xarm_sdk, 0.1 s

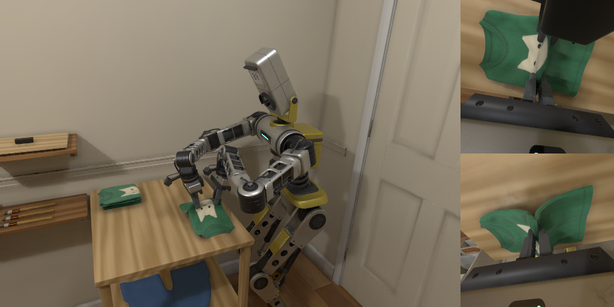R 431 107 848, -20 -3 -98, 15 -99 0, 8. L 353 95 848, 27 4 -96, 16 -99 0, 7. Base. Camera 600 1175 1488, -25 -90 -36, -96 26 2
right.set_servo_cartesian([431.2, 107.3, 847.6, 180.0, 11.8, 8.9])
right.set_gripper_position(65)
left.set_servo_cartesian([352.6, 94.9, 847.8, -180.0, -15.9, 9.0])
left.set_gripper_position(54)
base.move(0.0, 0.0, 0.0)

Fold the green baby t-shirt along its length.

right.set_servo_cartesian([431.2, 107.3, 854.6, 180.0, 11.8, 8.9])
right.set_gripper_position(63)
left.set_servo_cartesian([352.6, 94.9, 854.8, -180.0, -15.9, 9.1])
left.set_gripper_position(31)
base.move(0.1, 0.0, 0.0)
